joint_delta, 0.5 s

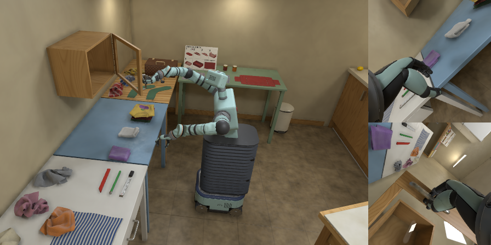R joints 126 37 -70 70 76 -39 -31, 682 98 456, 98 9 -17, -9 100 0, 0, tips 12 43 101, 18 43 104, 4 35 101. L joints 49 120 -48 127 68 -31 67, 496 397 122, 21 -1 -98, -98 5 -21, 42, tips 13 -12 105, 18 -67 105, 4 -67 105. Torso joints 150. Base. Camera 268 1818 1227, 5 -84 -54, -99 -9 5

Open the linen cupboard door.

R495543507575485483541501t505524483i498479488m501496497 L500503498501498505500501t500500500i500500500m500499500 B500500500
